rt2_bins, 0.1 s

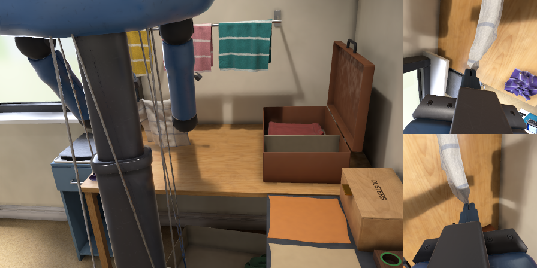R 516 -250 1052, 41 -3 -91, 88 -24 40, 2. L 576 -32 1052, 37 -17 -91, -88 24 -40, 2. Base. Camera -1080 -116 1516, 92 -12 -38, -16 -98 -8

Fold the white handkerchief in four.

0 128 128 128 128 128 128 255 128 128 128 128 128 128 255 128 128 128
